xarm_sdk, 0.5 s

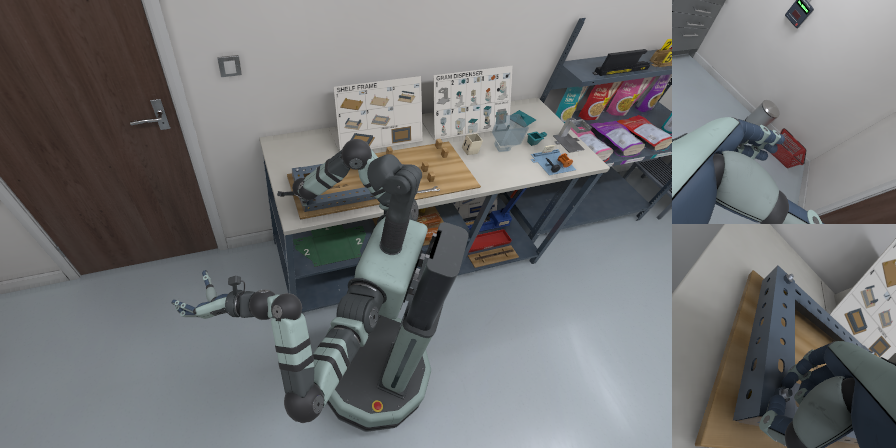R 448 -237 882, -1 1 -100, 19 -98 -1, 3, tips 16 31 89, 15 56 91, 6 37 59, -8 35 52. L 463 396 1181, 93 -38 -5, -34 -88 34, 81, tips 13 10 103, 18 -89 104, 3 -89 105, -11 -90 102. Base. Camera -39 751 2081, 22 -60 -77, -92 -39 4
right.set_servo_cartesian([448.3, -237.3, 881.7, -179.4, 0.5, 10.7])
right.set_gripper_position(33)
right.move_thumb(15.9, 30.9, 89.2)
right.move_index(14.7, 56.0, 91.1)
right.move_middle(5.6, 37.3, 59.2)
right.move_ring(-8.4, 35.2, 51.8)
left.set_servo_cartesian([463.0, 396.4, 1181.3, 97.8, -70.2, 60.5])
left.set_gripper_position(850)
left.move_thumb(12.6, 10.3, 103.3)
left.move_index(17.7, -89.0, 104.3)
left.move_middle(3.4, -89.5, 105.3)
left.move_ring(-10.6, -90.1, 102.1)
base.move(0.0, 0.0, 0.0)

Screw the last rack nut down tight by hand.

right.set_servo_cartesian([448.3, -237.1, 881.5, -179.4, 0.5, 10.7])
right.set_gripper_position(0)
right.move_thumb(2.6, 34.1, 89.3)
right.move_index(26.0, 53.2, 91.1)
right.move_middle(5.6, 37.3, 58.4)
right.move_ring(-8.4, 35.2, 51.2)
left.set_servo_cartesian([462.9, 396.4, 1181.3, 97.9, -70.2, 60.4])
